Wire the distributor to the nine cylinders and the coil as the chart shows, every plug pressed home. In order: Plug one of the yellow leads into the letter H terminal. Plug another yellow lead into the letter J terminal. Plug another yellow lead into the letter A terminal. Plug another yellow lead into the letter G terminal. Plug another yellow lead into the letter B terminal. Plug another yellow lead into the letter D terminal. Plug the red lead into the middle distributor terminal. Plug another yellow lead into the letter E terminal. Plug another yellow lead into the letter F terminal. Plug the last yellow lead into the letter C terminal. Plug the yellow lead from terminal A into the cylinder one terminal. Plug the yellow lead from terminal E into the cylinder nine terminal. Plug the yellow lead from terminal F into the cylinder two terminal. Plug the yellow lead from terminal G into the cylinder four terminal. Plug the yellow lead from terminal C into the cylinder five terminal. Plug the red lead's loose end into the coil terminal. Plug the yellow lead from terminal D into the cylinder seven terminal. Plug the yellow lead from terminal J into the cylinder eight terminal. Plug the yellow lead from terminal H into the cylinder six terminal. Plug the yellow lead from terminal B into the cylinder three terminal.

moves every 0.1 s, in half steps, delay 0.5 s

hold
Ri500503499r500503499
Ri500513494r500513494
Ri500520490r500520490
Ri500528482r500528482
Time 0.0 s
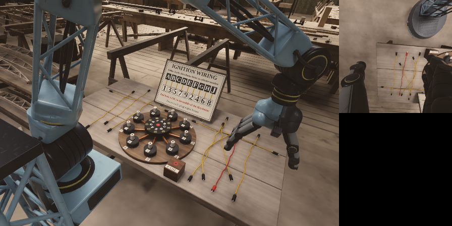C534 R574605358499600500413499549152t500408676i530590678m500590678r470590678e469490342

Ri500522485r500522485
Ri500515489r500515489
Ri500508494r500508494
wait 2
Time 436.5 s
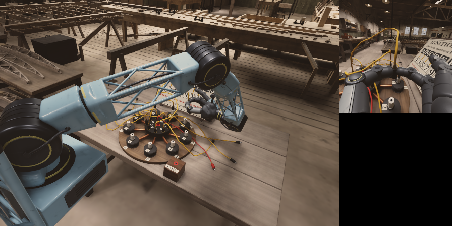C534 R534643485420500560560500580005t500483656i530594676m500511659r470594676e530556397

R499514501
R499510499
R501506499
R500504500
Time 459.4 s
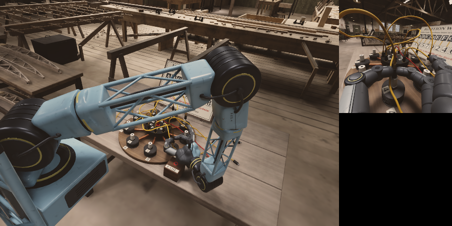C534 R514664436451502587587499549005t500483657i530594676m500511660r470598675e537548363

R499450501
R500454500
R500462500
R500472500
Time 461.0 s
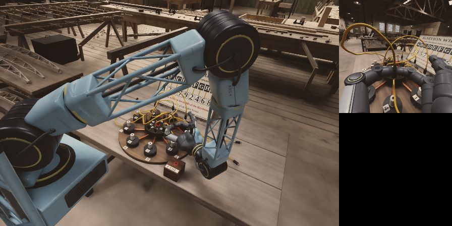C534 R513644436451502587587499549005t500483657i530594676m500511660r470598675e530529362

R494538497
R504534501e511532512
R513528507
R518518513
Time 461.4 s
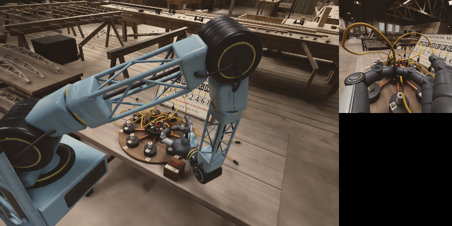C534 R508649433451502587587499549005t500483657i530594676m500511660r470598675e532531361

R521512513
R521506510
R518502510
R514502509
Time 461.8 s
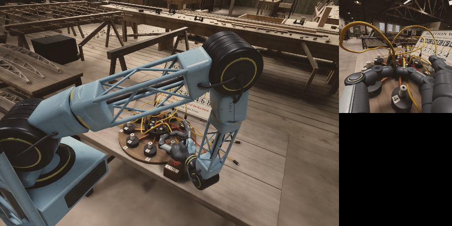C534 R508656433451502587587499549005t500483657i530594676m500511660r470598675e535539361

R508502506
R503502503
R500502500
hold
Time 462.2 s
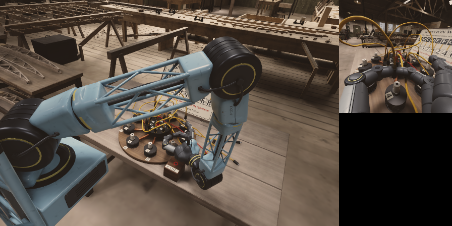C534 R512659435451502587587499549005t500483657i530594676m500511660r470598675e536542363

hold
hold
R499508499
R500516497
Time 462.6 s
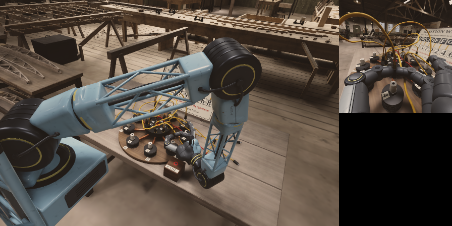C534 R514659437451502587587499549005t500483657i530594676m500511660r470598675e536543363

R500516497
R501510499
R500510500
R500512500
R500514500
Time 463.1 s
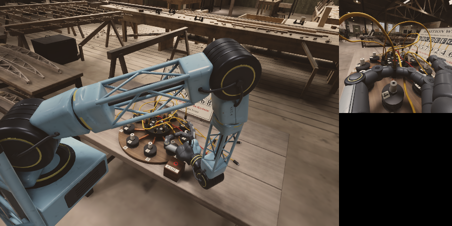C534 R514660436451502587587499549005t500483657i530594676m500511660r470598675e536544363

R500516500
R500516500
R500512500
hold
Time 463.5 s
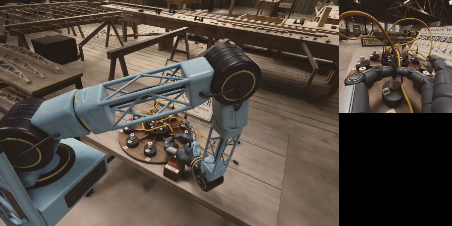C534 R514663436451502587587499549005t500483657i530594676m500511660r470598675e537547363

R500510500
hold
hold
R499504501
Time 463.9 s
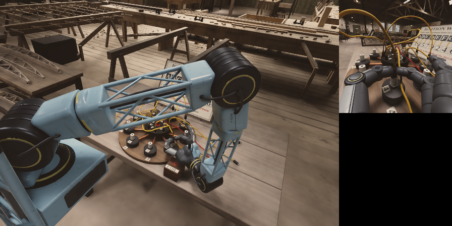C534 R514665436451502587587499549005t500483657i530594676m500511660r470598675e538549363

R499500501
R500498500
hold
hold
Rt500515492i500503499m500476484r500503498
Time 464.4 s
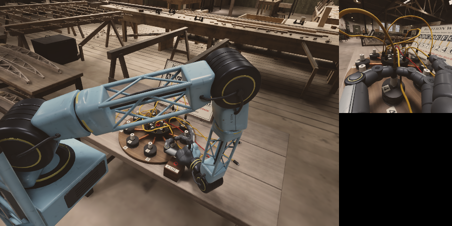C534 R514665436451502587587499549005t500483657i530594676m500511660r470598675e538549363

Rt500506496i500514493m500489492r500512493
Rt500496501i500519489m500505499r500520487
Rt500493502i500521487m500511500
R499500501t500492502i500518487m500512500r500513490
Rt500493502i500513490m500510501r500510492
Rt500497500m500504501
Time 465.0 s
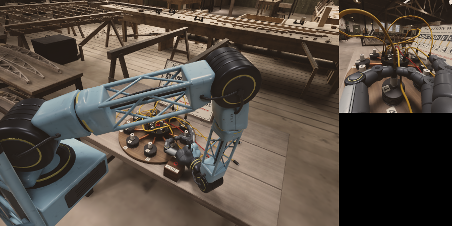C534 R514665436451502587587499549005t500483657i530595676m500511660r470599675e538548363

Rm500500501
R503498494t500501499m500499500
R507496487
R515494475
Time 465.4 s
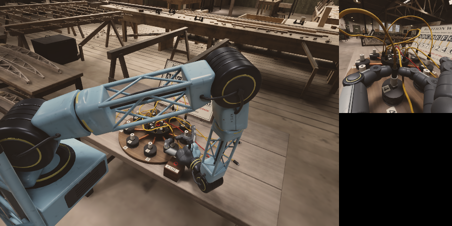C534 R514665436451502587587499549018t500478658i530618663m500519659r470618663e538548363

R521492461e500492483
R528486448e499488479
R535482438
R537472434
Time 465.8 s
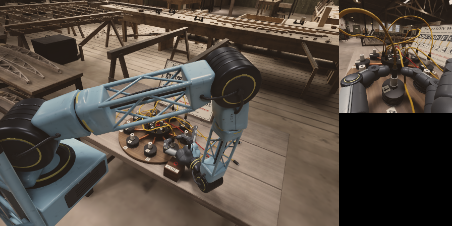C534 R514665436451502587587499549025t500475658i530625657m500523660r470624657e538548363

R537462434
R529462450
R516476476
R510486496497500500500
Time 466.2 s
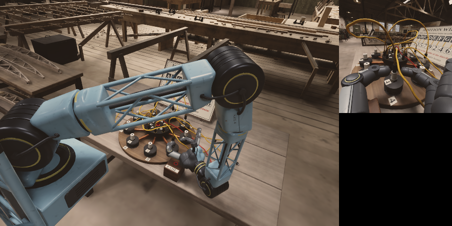C534 R518663428451502587587499549024t500476658i530625657m500522660r470625657e538546359

R514492506493498496500
R525494506485498490500
R539498509476498484500
R551504512469498480500
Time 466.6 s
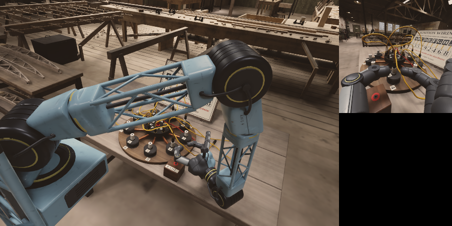C534 R526656415451502587587499549023t500476658i530625657m500522660r470625657e536540351

R561508514465496475500e466446557
R569510514464496474500
R573512515461498474500
R575516514461498474500
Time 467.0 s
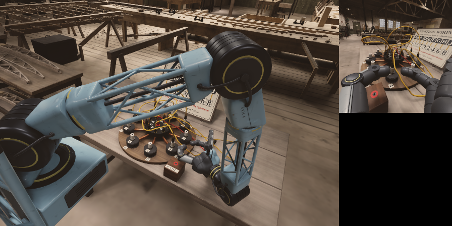C534 R528654415451507587587499549023t500476658i530625657m500522660r470625657e534535353

R575516517461498471500
R576518518462498470500
R575518517462498470500
R575520514462498470500e466490574
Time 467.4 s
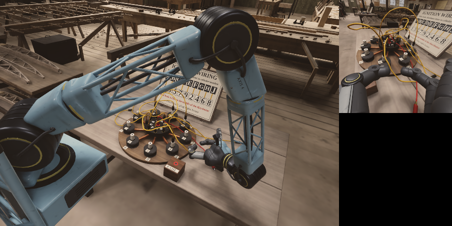C534 R542656417452537580585497552023t500476658i530625657m500522660r470625657e528524363

R575520517462500470500e466496580
R573520518462500470500
R570522515462498470500
R566522514465498470500
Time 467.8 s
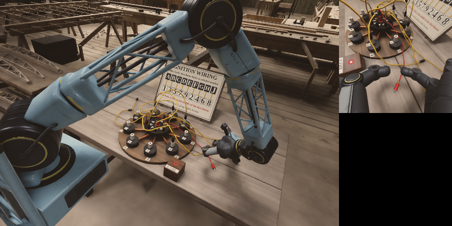C534 R559660420461566564583496555023t500476658i530625657m500522660r470625657e521518376

R559522515467500471500
R551518512468500473500
R542518509471500475500
R535516508475500477500
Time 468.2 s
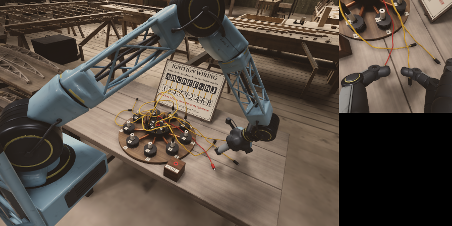C534 R575665422476587543582494557023t500476658i530625657m500522660r470625657e515518391

R527516505481500480500
R515514505486498486500
R507512502
R503512500497500497500
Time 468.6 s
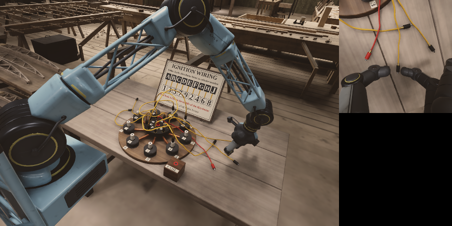C534 R589670424493598521580493560023t500476658i530625657m500522660r470625657e509522406

R501516499
R499514499
R499510499
hold
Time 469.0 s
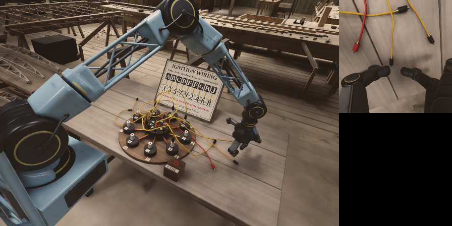C534 R595673426506600507579491561023t500476658i530625657m500522660r470625657e504526417

hold
hold
R499514499499502501500e498512510
R496528496497502500500e501520513
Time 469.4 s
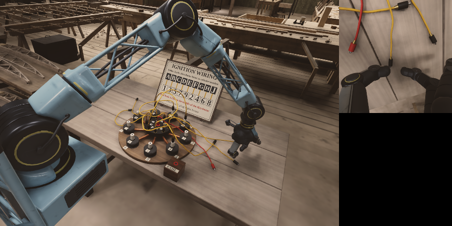C534 R596675426507600506579491561023t500476658i530625657m500522660r470625657e504528418

R493542493497504497500e504524513
R490546490497506497500
R493544490
R497540497
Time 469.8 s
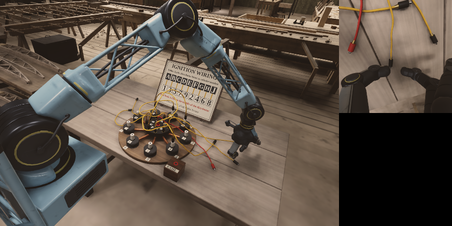C534 R596676425507600506579491561023t500476658i530625657m500522660r470625657e504529418

R500534500
R499524501
R500514500
hold
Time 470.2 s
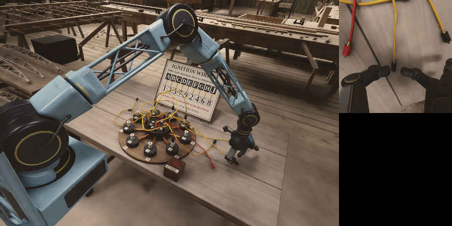C534 R594685424508600503581491559023t500476658i530625657m500522660r470625657e505534420

R500508500t500499502
hold
Rm500498500
Rt500502502m500495500
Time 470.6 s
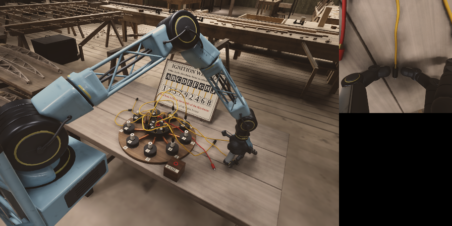C534 R594691423508600503581491559023t500477656i530625657m500522660r470625657e507538421

Rt500503502
Rm500495500
Rt500503502m500495500
Rm500495500
Rt500502501m500495500
Rt500503501m500499500
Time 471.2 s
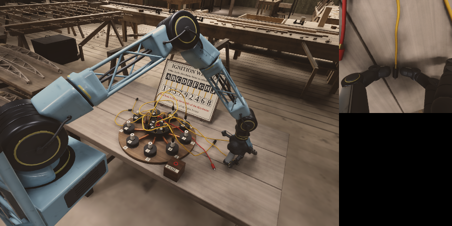C534 R594691423508600503581492559021t500477656i530625657m500521660r470625657e507538421

Rt500501500i500499501m500495497r500499501
Rt500507497i500496503m500485491r500496503
Rt500512493i500492506m500476484r500493506
Rt500514492i500493506m500475483r500493506
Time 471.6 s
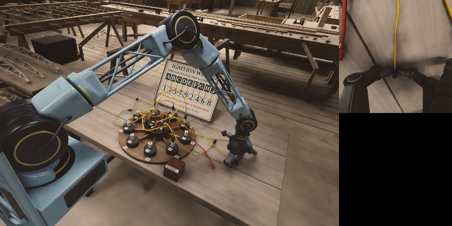C534 R594691423508600503581492559011t500480657i530625657m500515660r470625657e507538421

Rt500515493i500492506m500475484r500492506
R500504500i500492506r500492506
R500502500i500492506r500492506
Ri500492505r500492505
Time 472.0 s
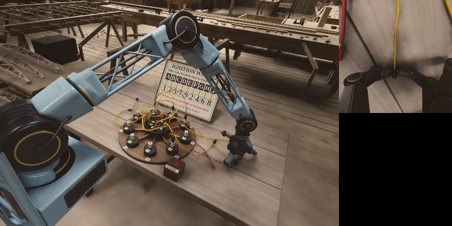C534 R594691423508600503581491559007t500482656i530622659m500512659r470622659e508538421

R500500500i500492505r500492505
R500496500i500492505
R500490500i500492504m500475483r500493504
R497474500
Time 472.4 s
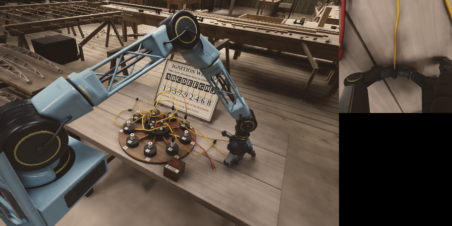C534 R594691423508600503581491559006t500483655i530613667m500512659r470613666e508538421

R494458500
R491442503i500495502r500497501
R487436504500504500500e467456506
R482430504501512499500i500496502r500498501e457450511
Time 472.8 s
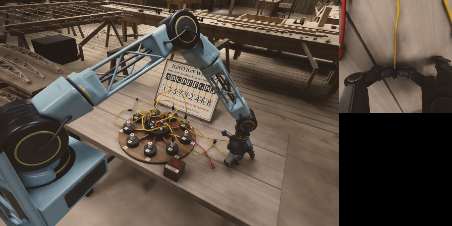C534 R594690423509600504581491559006t500483656i530605672m500512659r470605672e507538420

R472428505501520496500r500496501
R457426505503534494500
R446428508504548493500
R443432510504556490500
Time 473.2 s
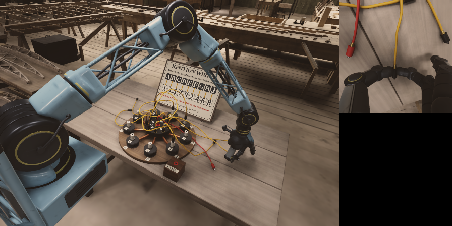C534 R593681424509600504581491558006t500483656i530598675m500512659r470599675e504531420

R443436510504560487500e399458542
R448442509509562489500e402464536
R450446509512560489500e410466525
R453450506516558488500e419464514
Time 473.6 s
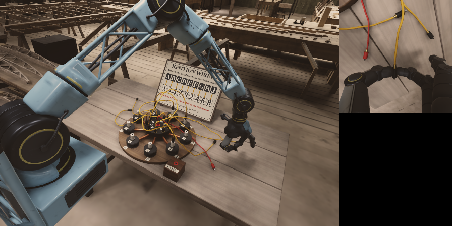C534 R586665425514599504590486541006t500483656i530595676m500512659r470595676e493519422

R456452506520556486500e422462506
R457454508521552485500
R459456506521548485500
R460456505522546482500
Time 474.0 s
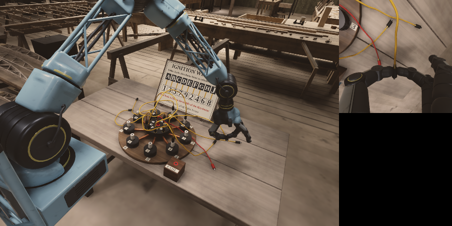C534 R574652427523597502597477497006t500483656i530595676m500512659r470594676e473508428

R462458506522544479500
R460462508523542478500
R463466505520538478500
R470478498514528483500
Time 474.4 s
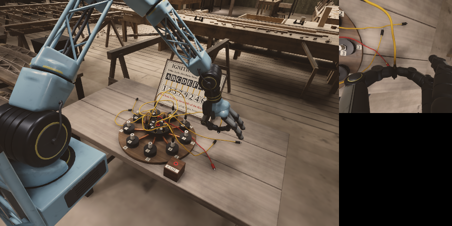C534 R565641428535593504584470455006t500483656i530595676m500512659r470595676e457499429

R479486501510518487500e537448412
R486488503509512489500e540460420
R489486503509510489500e521474447
R480488505507510490500e508484468
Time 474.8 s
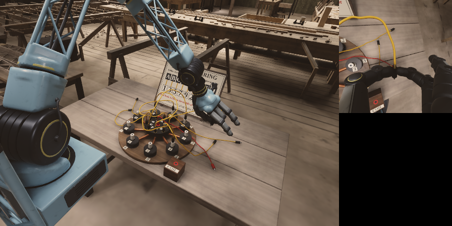C534 R557632430551586506560470426005t500483656i530595676m500512659r470595676e444489423

R474488505509516486500e502486476
R465486504515524478500e493490484
R452484505520526469500e484496501
R445484509520526466500
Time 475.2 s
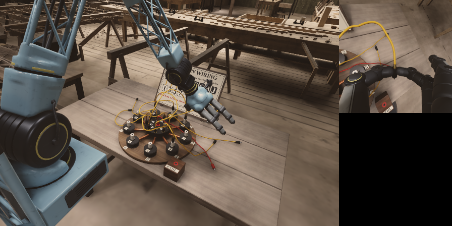C534 R553629430560580505546470416005t500483656i530595676m500511659r470595676e447479407

R442486509519524462500
R440490507518522461500
R435488507518516458500
R431486509516512456500
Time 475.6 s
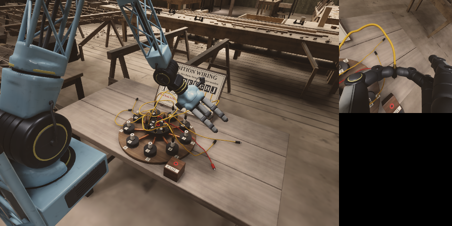C534 R547625431571571502529473408005t500483656i530595676m500511659r470595676e447476401

R425486509516506454500
R419486508516502454500
R415488510515500458500
R411490508513500462500
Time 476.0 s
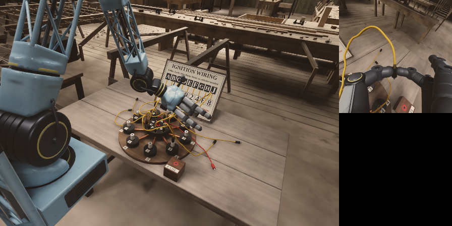C534 R537622432585552498510481402005t500483656i530595676m500511659r470595676e442478408

R415504504509500469500
R422528497505500479500
R428554492503500489500
R431578486
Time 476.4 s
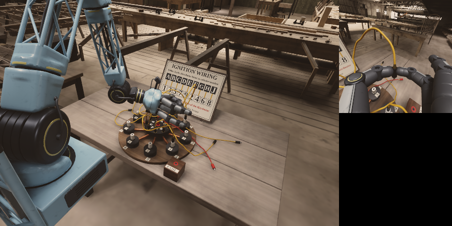C534 R519617434598520500501494400005t500483656i530595676m500511659r470595676e432488424

R438592485
R451594484
R466588485
R479582490
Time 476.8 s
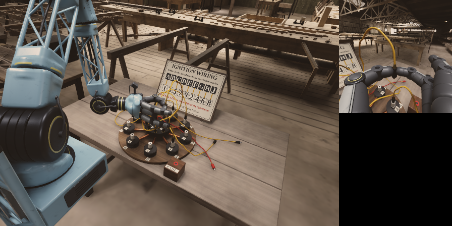C534 R501619435600502501501500400005t500483656i530595676m500511659r470595676e419501439

R487574493499502501500t500516491m500474482
R493566496
R497556497
R499546499
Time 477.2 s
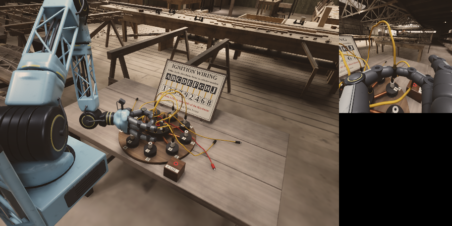C534 R489638432600500501501500400005t500483656i530595676m500511659r470595676e410522453

R500534500
R500520500
R500510500
hold
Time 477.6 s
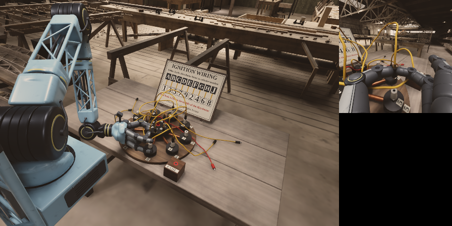C534 R487653430600500500500500400005t500483657i530595676m500511659r470595676e407540462

R500502500
hold
hold
hold
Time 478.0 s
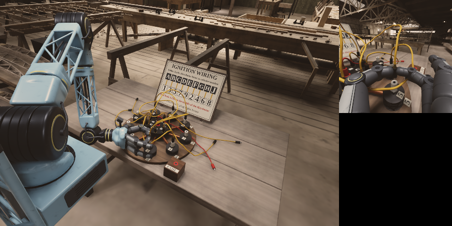C534 R486659430600500500500500400005t500483657i530595676m500511659r470595676e407549464

R503506497
R506512497
R504514499
R501510499
R499508499
R500510500
